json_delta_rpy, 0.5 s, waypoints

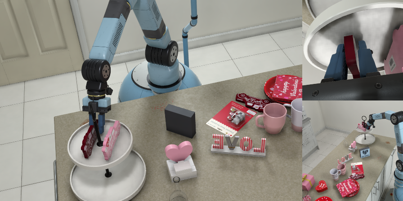R 762 -375 217, 43 -19 -88, 41 91 0, 23. Camera 1947 -305 1321, -76 9 -65, 20 97 -10

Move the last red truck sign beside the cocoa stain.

{"arm": {"position": {"x": -6.7, "y": 3.6, "z": 14.2}, "grip": 0.67}}
